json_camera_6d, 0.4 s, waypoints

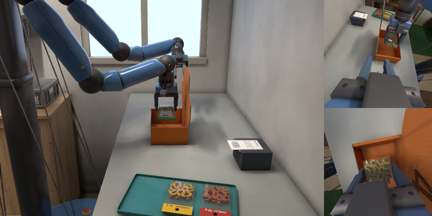R 18 -1 1353, -1 82 57, 100 -1 3, 76. L 92 -166 1497, 4 83 -56, -100 3 -2, 36. Base. Camera 568, 0 -94 -33
{"right": {"position": [0.018, -0.001, 1.353], "rotation": [-0.029, -0.569, 0.822, 1.000, -0.012, 0.027], "gripper": 0.076}, "left": {"position": [0.092, -0.166, 1.497], "rotation": [0.005, -0.561, -0.828, -0.999, 0.028, -0.025], "gripper": 0.036}, "base": [0.000, 0.000, 0.000]}

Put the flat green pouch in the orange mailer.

{"right": {"position": [0.022, 0.066, 1.373], "rotation": [-0.030, -0.531, 0.847, 1.000, -0.012, 0.027], "gripper": 0.075}, "left": {"position": [0.092, -0.166, 1.497], "rotation": [0.006, -0.561, -0.828, -0.999, 0.027, -0.025], "gripper": 0.036}, "base": [0.000, 0.000, 0.000]}
